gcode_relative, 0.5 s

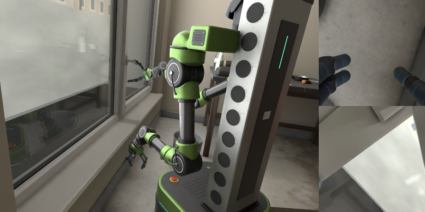R 803 94 734, 73 68 4, 33 -40 86, 126, tips 0 -75 145, 12 83 142, -12 90 138. L 385 237 240, 2 -13 -99, 69 72 -8, 54, tips 0 36 145, 12 -35 146, -12 -35 147. Camera -584 794 967, 78 -55 -29, -55 -83 10

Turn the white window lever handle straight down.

T1 G91 G1 X-26.5 Y26.8 Z-9.1 A14.6 B13.8 C2.0 S121.2
T1 M100 (index) 0.0 -8.5 2.1
T1 M100 (middle) 0.0 -15.8 2.1
T2 G91 G1 X-0.3 Y0.4 Z0.0 A0.0 B0.0 C0.0 S54.6
